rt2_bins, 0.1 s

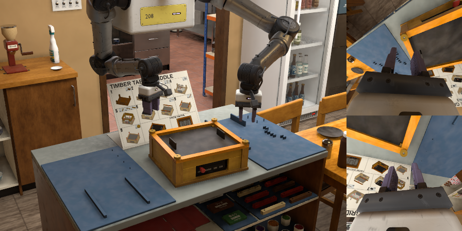R 161 -103 227, 0 0 -100, 40 -91 0, 36. L 432 166 228, 0 0 -100, -64 -77 0, 36. Base. Camera 1552 -826 846, -79 47 -38, 51 86 0

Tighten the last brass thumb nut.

1 128 128 128 128 128 128 158 128 128 128 128 128 128 157 128 128 128
